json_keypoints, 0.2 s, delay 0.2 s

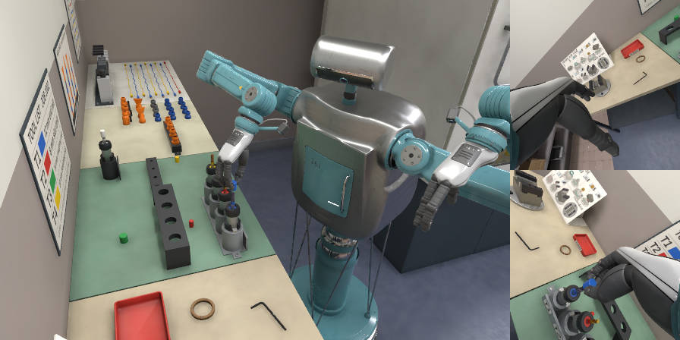R 496 -30 1069, 0 0 -100, 99 13 0, 10, tips 15 35 124, 24 60 125, 6 59 125. L 339 411 1181, 0 0 -100, -100 0 0, 96, tips 15 12 123, 21 -106 124, 4 -106 125. Base. Camera 980 618 1604, -56 -65 -52, -77 63 4
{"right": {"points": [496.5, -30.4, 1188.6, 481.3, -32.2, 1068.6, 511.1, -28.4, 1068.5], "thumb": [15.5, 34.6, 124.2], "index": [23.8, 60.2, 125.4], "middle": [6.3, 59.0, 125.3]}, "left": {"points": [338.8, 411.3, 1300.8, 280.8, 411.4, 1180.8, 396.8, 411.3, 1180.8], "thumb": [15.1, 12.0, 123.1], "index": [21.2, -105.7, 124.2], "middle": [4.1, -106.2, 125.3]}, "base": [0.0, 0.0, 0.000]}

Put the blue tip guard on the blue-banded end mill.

{"right": {"points": [496.8, -30.6, 1181.8, 486.7, -31.9, 1061.8, 506.6, -29.4, 1061.7], "thumb": [16.4, 43.8, 121.1], "index": [23.1, 56.0, 123.6], "middle": [6.1, 54.8, 123.2]}, "left": {"points": [338.9, 411.3, 1300.8, 280.8, 411.4, 1180.8, 396.8, 411.4, 1180.7]}}
